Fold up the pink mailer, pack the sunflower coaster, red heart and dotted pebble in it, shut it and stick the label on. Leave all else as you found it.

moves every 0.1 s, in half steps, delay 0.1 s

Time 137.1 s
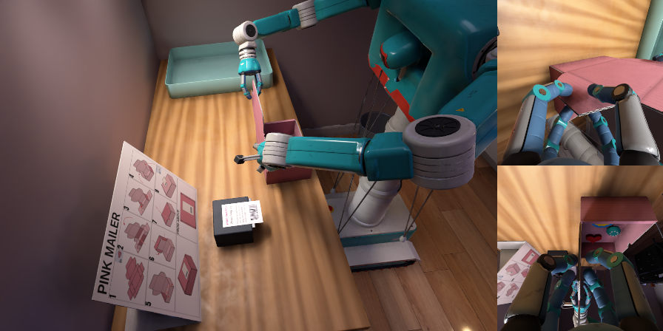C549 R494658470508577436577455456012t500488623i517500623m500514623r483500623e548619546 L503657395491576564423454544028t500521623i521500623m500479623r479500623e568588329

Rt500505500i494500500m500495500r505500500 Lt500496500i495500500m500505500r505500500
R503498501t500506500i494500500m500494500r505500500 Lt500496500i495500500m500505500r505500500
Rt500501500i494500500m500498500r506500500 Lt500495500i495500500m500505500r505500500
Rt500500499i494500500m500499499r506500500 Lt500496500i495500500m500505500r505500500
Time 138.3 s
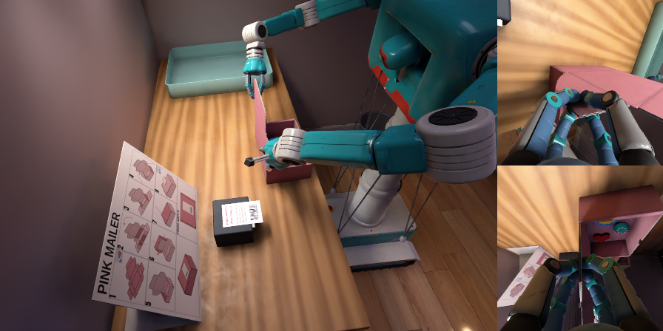C549 R498658470490577437562455436001t500494622i508500622m500508622r493500623e553622555 L507657396473577558413454520001t500508622i508500623m500493622r493500623e571578327

R522498495500548500500r538500457 L520498512500454500500t500472475i459500455m500539458r539500456
R519498493498542501500 L516494514503458501500
R517498493498538501500 L515494512503462501500t500473476
R516498492500536500500 L510492511500464500500i460500456e470430602
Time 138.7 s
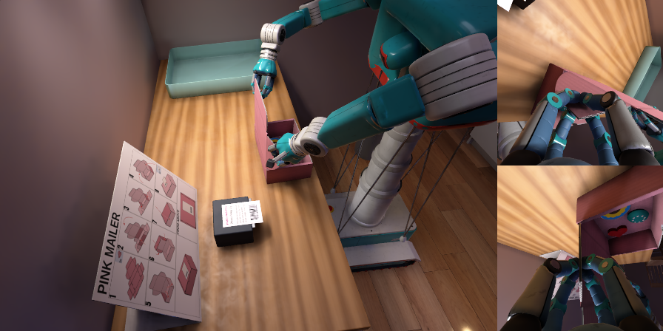C549 R501658469471576442539455420001t500494622i508500622m500508622r493500623e557624559 L511657399457576549411455493000t500507621i508500623m500493622r493500623e564557344

R517498489502540499500 L507494510498460501500e479460576
R518498486500542500500 L508496511498458501500e485478558
R518500486500542500500 L513498516500456500500e485486558
R518500484501550502500 L512496523500450500500e484488565
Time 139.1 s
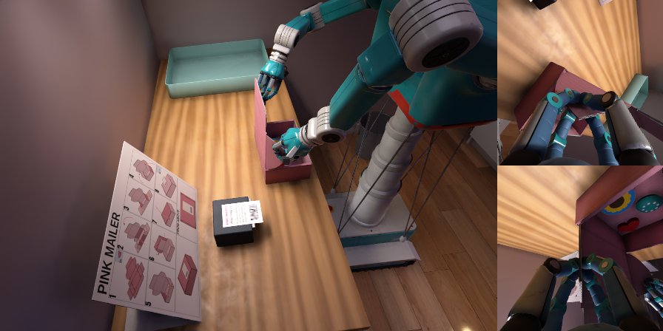C549 R504658467456577453514454412001t500494622i508500622m500508622r493500623e558629556 L512657401445576533417455467000t500507621i508500623m500493622r493500623e560550358

R518498479501560502500 L511496526500442500500e483496567
R517498473501564502500 L510498528500436500500e482508561
R514498470501564502500 L507496530500436500500e482520552
R513496468500564500500r538500455 L503498532500436500500e480532540
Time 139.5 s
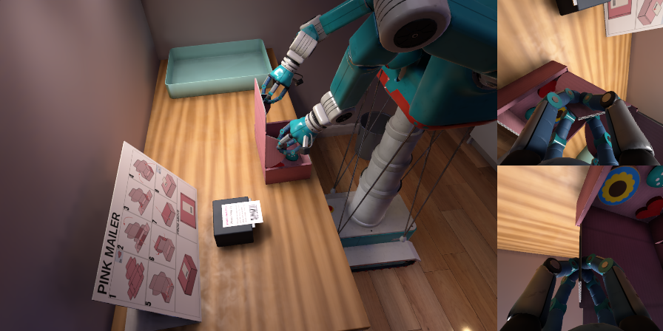C549 R507658462439576477475454415000t500494622i508500623m500508622r493500623e557637541 L514657406436576506440455434000t500507621i508500623m500493622r493500623e557551371

R509496466500564500500 L498498535500438500500e479540538
R506498468503550501500 L497498533500450500500e485530544
R503498471503532501500 L494496528500466500500e491518539
R503498480503516501500 L496494522501482502500e496510527
